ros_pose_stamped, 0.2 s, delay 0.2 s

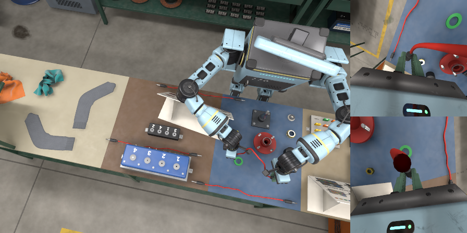R 521 -125 122, 9 23 -97, 100 -5 8, 16. L 614 77 187, 20 7 -98, -95 -25 -21, 16. Base. Camera 853 -362 1410, -35 -8 -93, -21 98 -1
right_pose: {position: {x: 0.5212, y: -0.1253, z: 0.1217}, orientation: {x: -0.715, y: -0.688, z: -0.114, w: 0.053}}
right_gripper: {position: 0.0162}
left_pose: {position: {x: 0.6140, y: 0.0766, z: 0.1865}, orientation: {x: -0.789, y: 0.606, z: -0.058, w: 0.086}}
left_gripper: {position: 0.0162}
base: {forward: 0.0000, left: 0.0000, turn_left: 0.000}

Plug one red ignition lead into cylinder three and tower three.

right_pose: {position: {x: 0.5209, y: -0.1259, z: 0.1220}, orientation: {x: -0.715, y: -0.688, z: -0.114, w: 0.053}}
right_gripper: {position: 0.0000}
left_pose: {position: {x: 0.6140, y: 0.0764, z: 0.1866}, orientation: {x: -0.789, y: 0.606, z: -0.058, w: 0.086}}
left_gripper: {position: 0.0000}
base: {forward: 0.0000, left: -0.0140, turn_left: 0.000}
